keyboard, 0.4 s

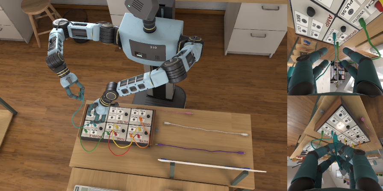R -419 1172 653, 40 74 -54, 80 0 60, 1, tips 19 -8 131, 19 10 131, -19 6 130, -19 -5 131. L -353 1234 561, -57 78 -24, 38 -1 -93, 36, tips 18 26 131, 19 -26 131, -19 -25 131, -19 25 131. Base. Camera 1383, -7 87 48, 100 8 0

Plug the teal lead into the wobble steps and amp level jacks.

R> d16 f33 s32 e3 x1 L> d25 r72 s1 j1
